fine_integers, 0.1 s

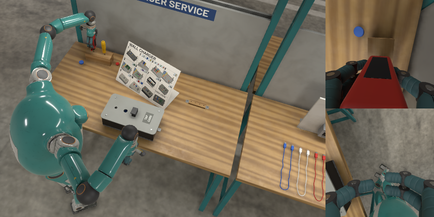R 291 -396 320, 0 0 -100, -83 -56 -1, 15, tips 0 -17 129, 12 15 130, -12 15 130. L 442 602 148, -3 -2 -100, 68 73 -4, 36, tips 0 26 144, 12 -28 147, -12 -28 147. Base. Camera 14 -1045 1737, 32 48 -81, 89 -45 8
29137,-39632,31989,-27689,14746,-50,1475,0,-1669,12912,1152,1545,13026,-1152,1487,13002,44246,60212,14843,-11412,-29004,515,3639,0,2587,14443,1151,-2769,14678,-1152,-2757,14665,0,0,0

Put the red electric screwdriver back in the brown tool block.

29118,-39670,32013,-27686,14745,-55,1465,0,-1622,12915,1151,1523,13014,-1151,1445,12996,44265,60322,17901,-11426,-29056,482,3978,0,2838,14444,1152,-3027,14673,-1151,-3013,14660,19,-7,0
